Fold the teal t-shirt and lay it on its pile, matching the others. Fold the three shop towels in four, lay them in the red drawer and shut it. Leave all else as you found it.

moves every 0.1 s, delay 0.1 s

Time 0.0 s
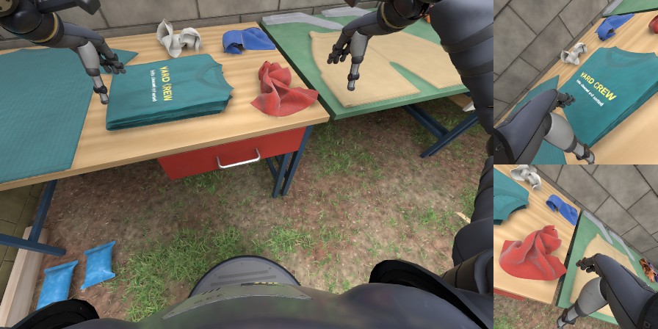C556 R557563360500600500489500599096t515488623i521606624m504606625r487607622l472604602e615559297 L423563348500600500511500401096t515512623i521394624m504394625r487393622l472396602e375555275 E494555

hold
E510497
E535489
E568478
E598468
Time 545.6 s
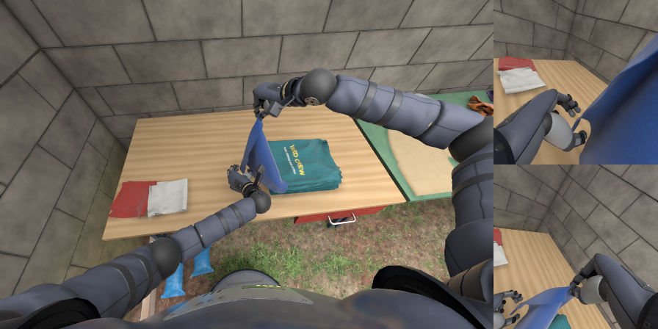C556 R509599364483597519437474573000t511540625i517550625m506545563r490543556l478542551e606564304 L495666357520557579597500475034t515478624i524429625m506430625r490460566l479461560e448625266 E495555

Lt500497500i500504500m500505500
Lt500497500i500504500m500505500
Lt500496500i500504500m500505500
Li500504500m500505500
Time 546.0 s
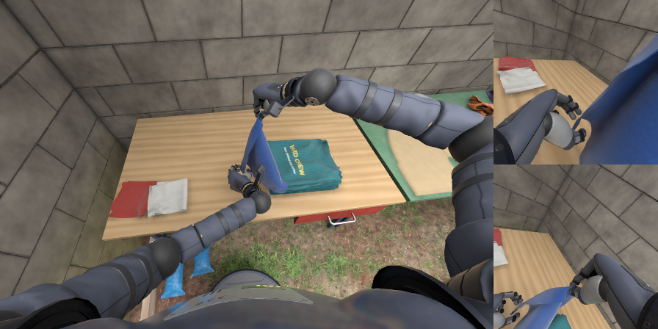C556 R509599364483597519437474573000t511540625i517550625m506545563r490543556l478542551e606564304 L495666357520557579597500475024t515475624i524434625m506436625r490460566l479461560e448625266 E495555

Lt500496500i500504500m500505500
Lt499496500i500504500m500505500
Lt499496500i500504500m500505500
Lt500496500i500504500m500505500
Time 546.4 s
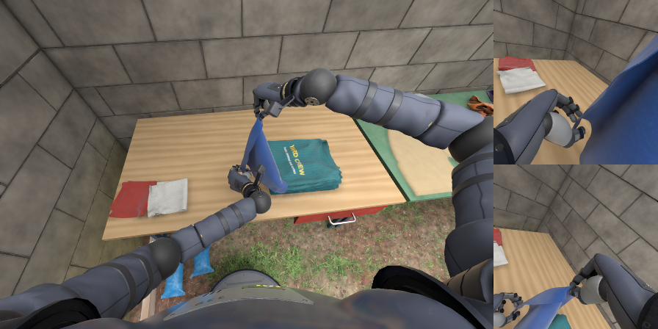C556 R509599364483597519437474573000t511540625i517550625m506545563r490543556l478542551e606564304 L495666357520557579597500475014t515470624i524439625m506442625r490460566l479461560e448625266 E495555

Lt500496500i500505500m500505500
Lt500496500i500505500m500505500
Lt500496500i500505500m500505500
Lt500496500i500505500m500505500
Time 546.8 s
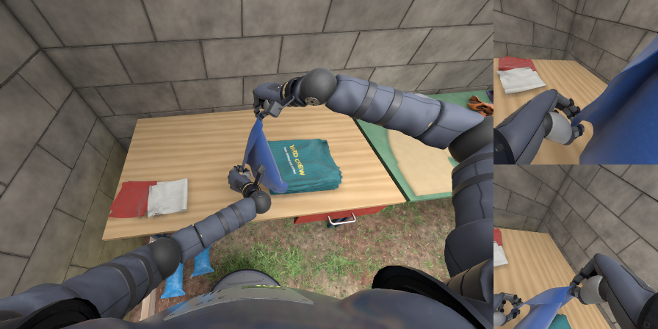C556 R509599364483597519437474573000t511540625i517550625m506545563r490543556l478542551e606564304 L495666357520557579597500475004t515465624i524444625m506448625r490460566l479461560e448625266 E495555

Lt500495500i500505500
Lt500494500i500506499
Lt500492499
Lt501489497i498506498m499506497
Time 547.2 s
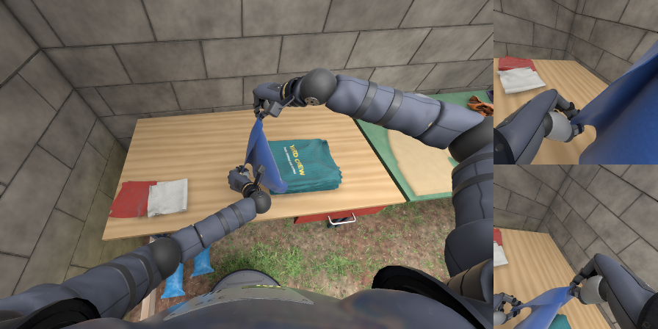C556 R509599364483597519437474573000t511540625i517550625m506545563r490543556l478542551e606564304 L495666357520557579597500475000t515464626i524449626m506451627r490460566l479461560e448625266 E495555

Lt503476491i496511496m498512493r500499498l500500498
Lt504466484i494516493m498517490r500500497
Lt505463482i494517492m497518489l501500497
Lm496517489r500500497
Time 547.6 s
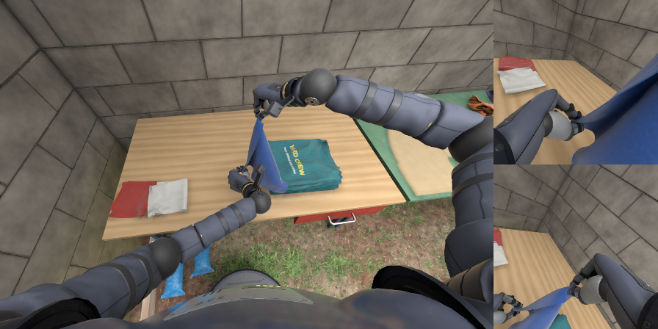C556 R509599364483597519437474573000t511540625i517550625m506545563r490543556l478542551e606564304 L495666357520557579597500475000t514463625i524452625m508451626r490460564l479461558e448625266 E495555

Li494513493r500500497l501499497
hold
Lr499500497l500500498
Ll500500498
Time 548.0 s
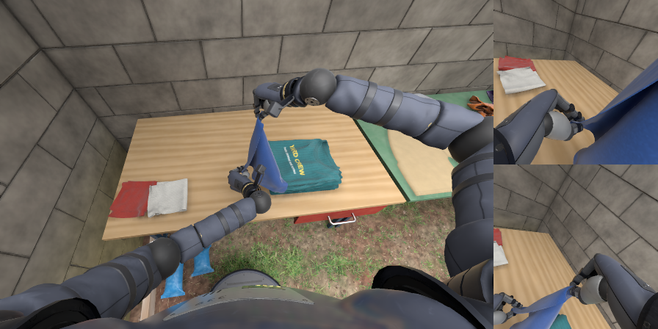C556 R509599364483597519437474573000t511540625i517550625m506545563r490543556l478542551e606564304 L495666357520557579597500475000t513462625i524454624m506452626r491460561l479460555e448625266 E495555

Lr500499497l500500498
Ll500499498
hold
Lr499499499l500499499
Ll500499499
Lr500499499
Lr500498499
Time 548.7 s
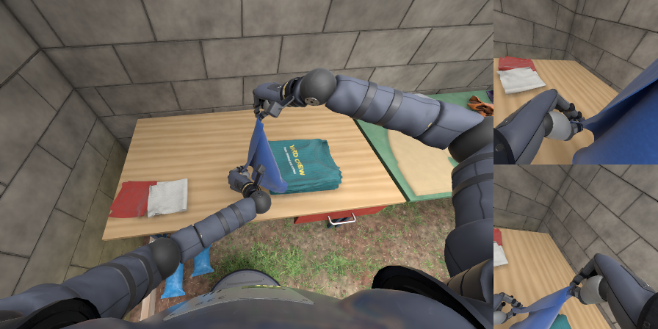C556 R509599364483597519437474573000t511540625i517550625m506545563r490543556l478542551e606564304 L495666357520557579597500475000t513462625i524454624m506452626r490458556l478458551e448625266 E495555

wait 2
L494497499499503500500
L487493499497506501500
L479489498496508502500
L474486498495510503500
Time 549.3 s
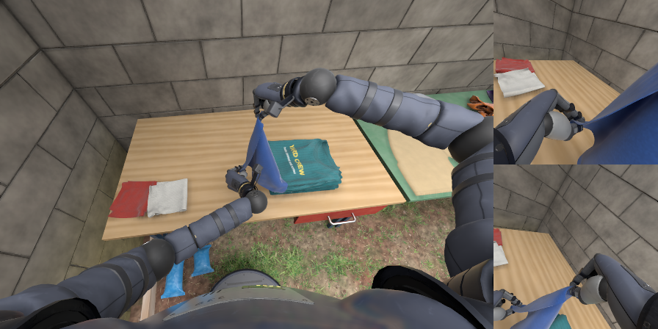C556 R509599364483597519437474573000t511540625i517550625m506545563r490543556l478542551e606564304 L493664357523559577596500471000t513462625i524454624m506452626r490457556l478458551e443625265 E495555

L472485497495512503500e455494498
R500500499 L473484498495512503500e455491499
R501501499500501500500 L475485498494512503500e459490499
L477485498494512503500e462488499
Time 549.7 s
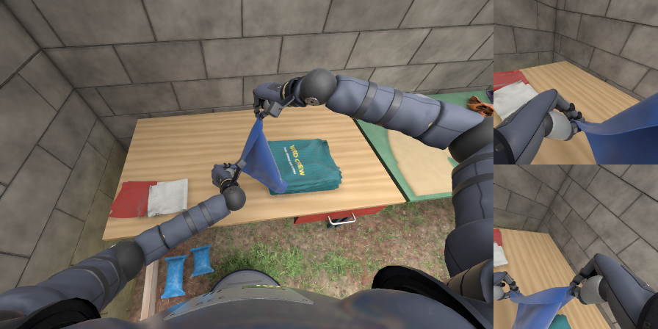C556 R509599364483597519437474573000t511540625i517550625m506545563r490543556l478542551e607564304 L482659355532566568589502455000t513462625i524454624m506452626r490457556l478458551e425624264 E495555

R500500499 L478485498495511503500e464485500
L480485498495511503500
L482486499495512503500
R500500499 L484486499495511504500
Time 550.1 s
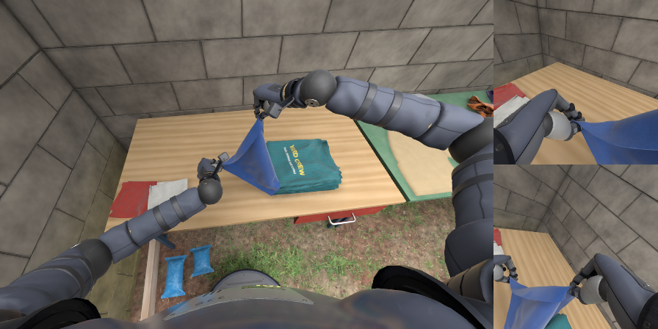C556 R509599364483597519437474573000t511540625i517550625m506545563r490543556l478542551e606564304 L472652354540573555580501440000t513462625i524454624m506451626r490457556l478458551e409617264 E495555

L487486498495509507500
R501500499500500499500 L489487497496507510500
R501500499 L490487498497506512500
R500500499500499500500 L490487498497506512500
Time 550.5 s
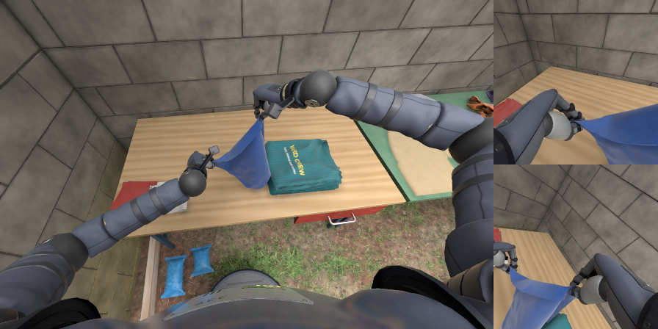C556 R509599363483597519437474573000t511540625i517550625m506545563r490543556l478542551e607564304 L466647352539581544570504429000t513461625i524454624m506451626r490457556l478458551e400611266 E495555

R500500498 L491487499497506511500
L491487499497506511500e492487510
R500499498 L492487498497506512500e493487510
R500499498500499500500 L492488498497506512500e494488509
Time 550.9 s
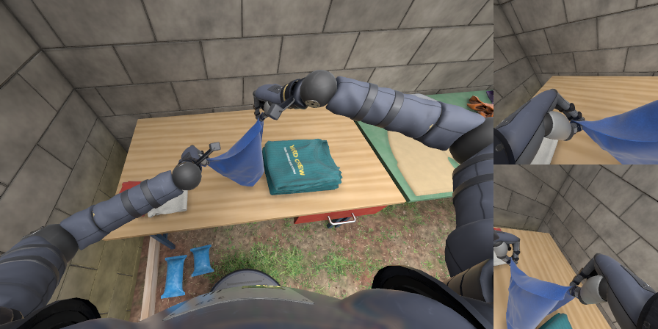C556 R509599363483597519436474573000t511540625i517550625m506545563r490543556l478542551e607564303 L461641351528589537562513423000t513461625i524455624m506451626r490457556l478458551e396606269 E495555

R501500497 L493488499497506511500e495488509
R501500497 L493488499497506511500
R500500497499499499500 L494488498497506512500
R500500497 L494489498497506512500
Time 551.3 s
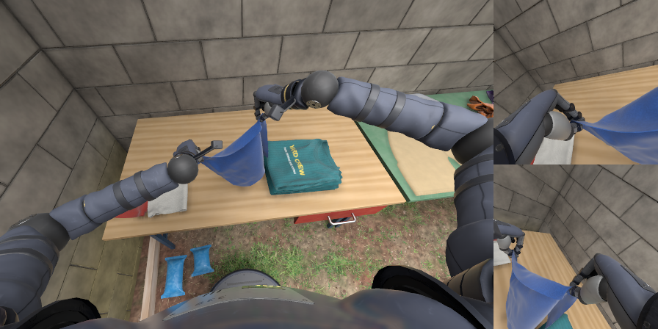C556 R509599362483597519436474572000t511540625i517550625m506545563r490543556l478542551e607564303 L457636351515594531552519417000t513461625i524455624m506451626r490457556l478458551e394600273 E495555

R500500497500499500500 L494489498497506512500
R500500496 L494489498498506512500
R501499496 L495488497498506511500
R501499496 L496489497497506511500
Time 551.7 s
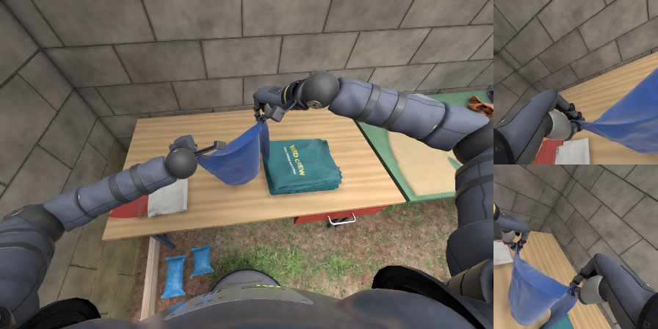C556 R509599360483597518434475571000t511540625i517550625m506545563r490543556l478542551e608564303 L454631350500596526540524411000t513461625i524455624m506451626r490457556l478458551e393596276 E495555

R501500495500499500500 L496490497497505512500
R500500495 L496489497497506511500
R500500495499499500500 L497489496497507510500e497487507
R500500496 L497490496497506509500
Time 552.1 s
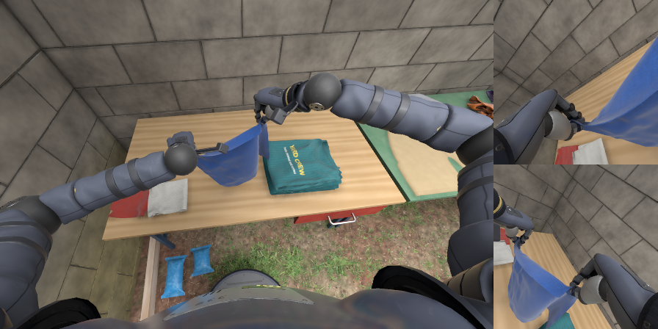C556 R510599358483597518434475571000t511540625i517550625m506545563r490543556l478542551e609564302 L452626348485596523527526407000t513461625i524455624m506451626r490457556l478458551e392593279 E495555

R500500497 L497494497499504505500
L499498499500501502500
hold
L500500500500500500500
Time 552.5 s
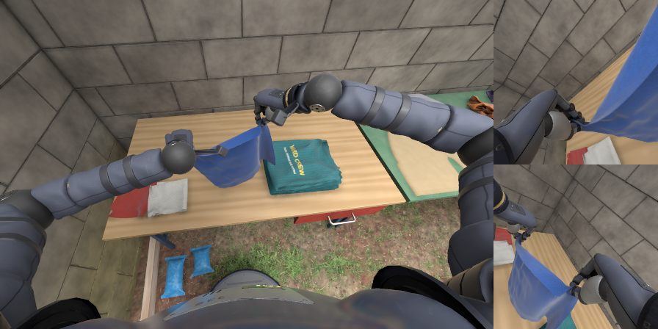C556 R510599357483597517433476571000t511540625i517550625m506545563r490543556l478542551e609564302 L451624347478595522519526405000t513461625i524455624m506451626r490457556l478458551e391589281 E495555

hold
R500501498500500499500 L498496498500504499500
R501502494 L496491494499509497500
R501504489 L494488490499512496500
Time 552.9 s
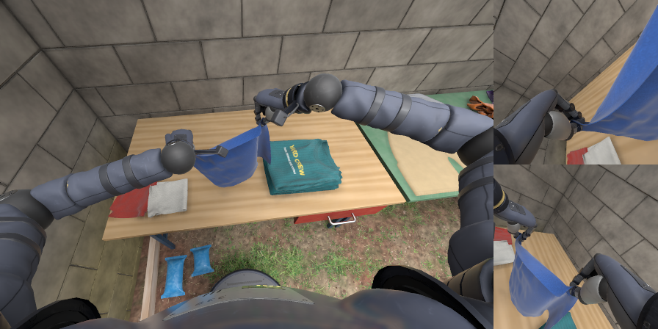C556 R510600357484597517433476571000t511540625i517550625m506545563r490543556l478542551e609564301 L450623346479595522517526405000t513461625i524455624m506451626r490457556l478458551e390589280 E495555

R501507486 L493487488499513496500
R502510485 L494486486499513496500
R502511484499499500500 L495487485499512496500
R502512483 L495488484499512496500
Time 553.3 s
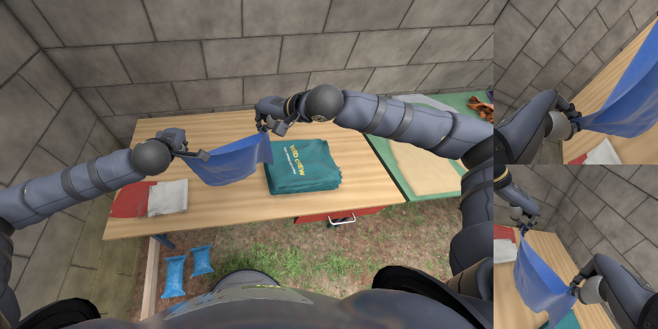C556 R511603352484597517433476571000t511540625i517550625m506545563r490543556l478542551e611565300 L448618342489597524500524403000t513461625i524455624m506451626r490457556l478458551e380583272 E495555

R503513482499500499500 L495490483499513496500
R503513480 L496491482499513496500
R502512479 L496492482499513496500
R502512480499498499500t508534483 L497495481498513496500
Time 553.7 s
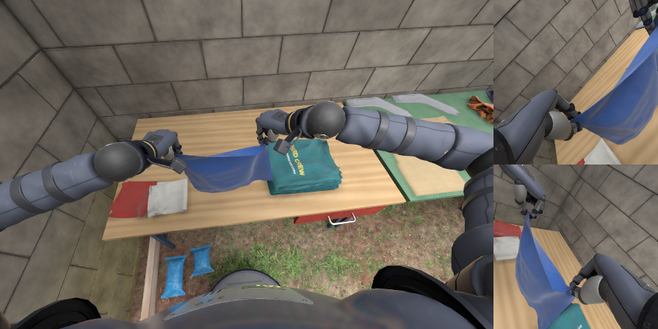C556 R512608343484597516433478571000t511540625i517550625m506545563r490543556l478542551e613568296 L447613334499597523483523404000t513461625i524455624m506451626r490457556l478458551e371576261 E495555

R503510481498497499500 L499498481498512496500
R503509480497496500500 L500501481497511497500
R504509478495494500500e509495492 L501503479495510498500
R504508476494492500500 L502506477494510498500
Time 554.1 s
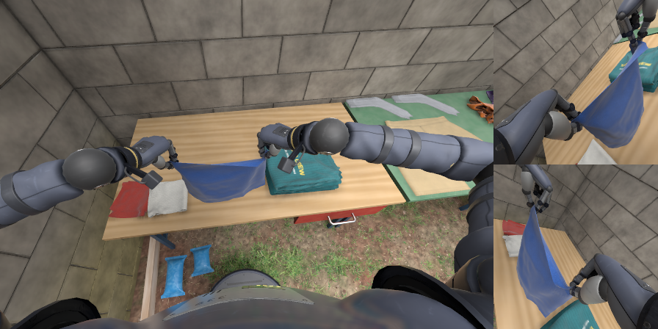C556 R513613334484598513430480568000t511540625i517550625m506545563r490543556l478542551e616570293 L446612326508598520467521408000t512461625i524455624m506451626r490457556l478458551e366569251 E495555

R504507475495492499500 L502508475495511498500
R504508474495492499500 L502510474495511499500
R504508474495492500500 L503511473494510499500
R504508475495492500500 L503512474494510499500
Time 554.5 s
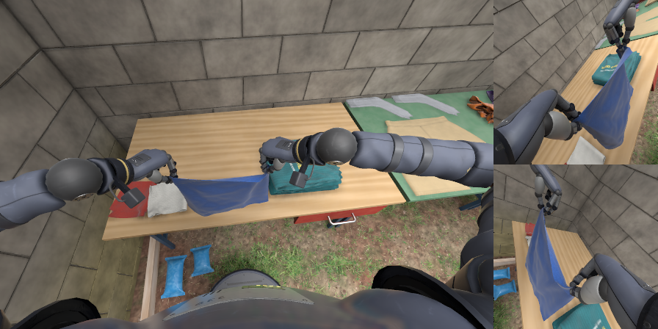C556 R514616323484599503422486561000t511540625i517550625m506545563r490543556l478542551e619568289 L448615315513599510453515413000t513460624i524454624m506451626r490457556l478458551e363565243 E495555

R504510476494492499500 L503513476495511499500
R503512478494493499500 L503514477495511498500
R503513479495493499500 L501515478494510499500
R503515479495493499500 L501517479494510500500
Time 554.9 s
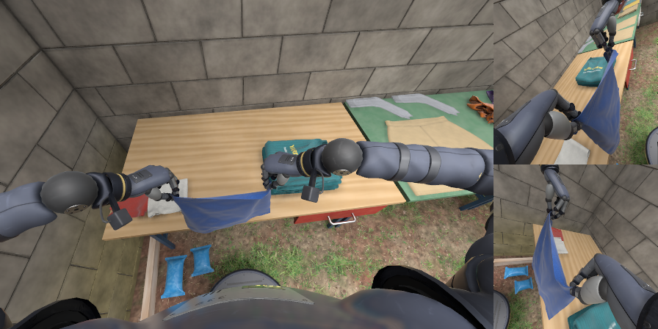C556 R515621312485599494416491553000t511540625i517550625m506545563r490543556l478542551e622568286 L450620303517599501440511420000t513458624i524454624m506451626r490457556l478458551e362562239 E495555

R503518480495493499500 L501520479495510500500
R503521484495494499500 L501523482495509499500t506469484
R503523490496495499500 L500524489495507500500
R502524496e498505501 L499525495497505501500
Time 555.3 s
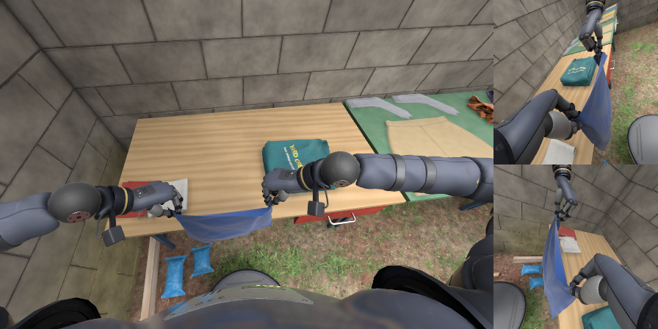C556 R516628303487598485411495545000t511540624i517550625m506545563r490543556l478542551e622570285 L451628295517598491430506429000t513458624i524453624m506450627r490457556l478458551e362563238 E495555

R501525500 L499526499
R501525502 L499526501500500500500
R501523503 L498524501500499500500e502507506
R501519503 L498520501500499501500
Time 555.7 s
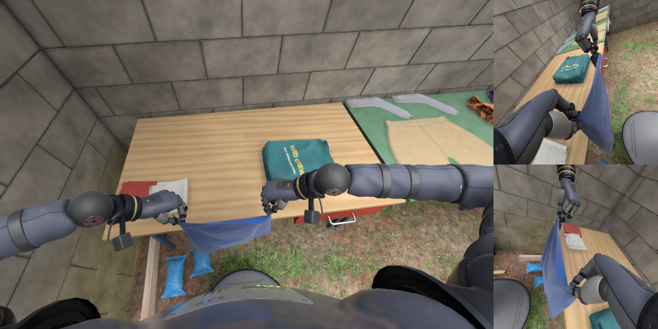C556 R517639302488598483410496543000t510540624i517551625m506545563r490543556l478542551e621574285 L451639293517598488427504432000t513458624i524453624m506450627r490457556l478458551e363567240 E495555

R501514503 L498515502
R502509503501501500500 L499510501
hold
hold
